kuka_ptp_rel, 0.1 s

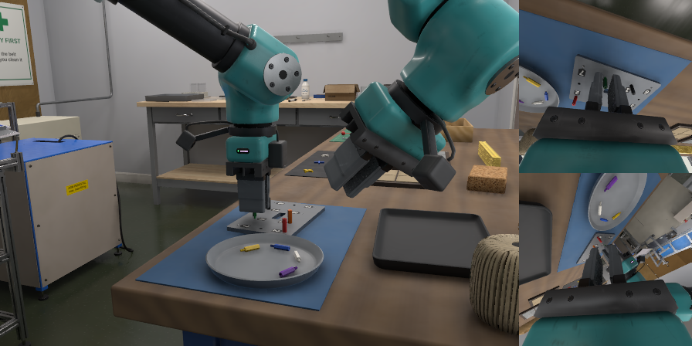R joints -5 50 72 25 66 -61, 704 -113 104, -12 67 -73, -79 38 48, 14. L joints -17 60 71 -23 58 143, 756 63 32, 0 0 -100, 93 37 0, 13. Camera 249 -349 224, 77 60 -22, 62 -79 -2

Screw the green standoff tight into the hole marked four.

L: PTP_REL {A1 0.02, A2 0.03, A3 -0.10, A4 0.09, A5 0.10, A6 5.94}
